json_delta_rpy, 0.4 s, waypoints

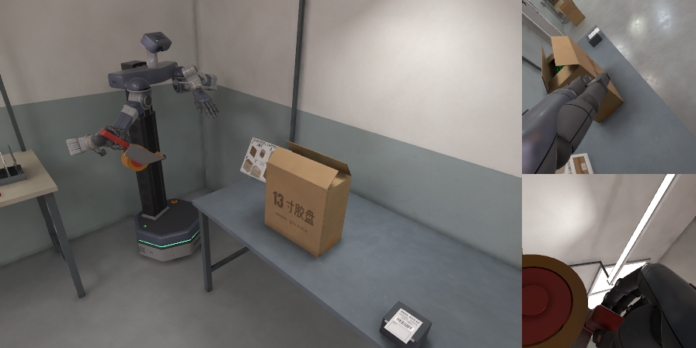R 402 -703 473, 96 -22 -17, 27 67 69, 16, tips 15 29 124, 21 61 125, 5 61 124, -12 60 122, -27 59 109. L 498 -249 475, 3 -1 -100, -87 50 -3, 30, tips 55 -103 75, 27 -143 96, 4 -153 102, -18 -144 98, -40 -123 86. Base. Camera 1363 -1663 996, -31 83 -46, 93 36 2

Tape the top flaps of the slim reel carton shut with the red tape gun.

{"right": {"position": {"x": -0.2, "y": -1.0, "z": 0.6}, "rotation": {"roll": -0.3, "pitch": -0.2, "yaw": 0.0}, "grip": 0.02, "thumb": {"thumb_x": 3.2, "thumb_y": 30.4, "thumb_z": -12.1}, "index": {"index_x": -1.0, "index_y": -13.2, "index_z": -5.1}, "middle": {"middle_x": -0.2, "middle_y": -7.1, "middle_z": -2.7}, "ring": {"ring_x": 1.0, "ring_y": -5.5, "ring_z": -1.8}, "little": {"little_x": 0.0, "little_y": 0.5, "little_z": -0.2}}, "left": {"position": {"x": -0.1, "y": -0.2, "z": 0.0}, "rotation": {"roll": -0.2, "pitch": -0.2, "yaw": -0.1}, "thumb": {"thumb_x": 0.8, "thumb_y": 0.0, "thumb_z": -0.4}, "middle": {"middle_x": 0.1, "middle_y": 0.0, "middle_z": -0.1}, "ring": {"ring_x": -0.1, "ring_y": -0.1, "ring_z": -0.1}, "little": {"little_x": 0.0, "little_y": -0.1, "little_z": 0.2}}, "base": {"forward": 20.3, "left": -82.6, "turn_left": 5.5}}
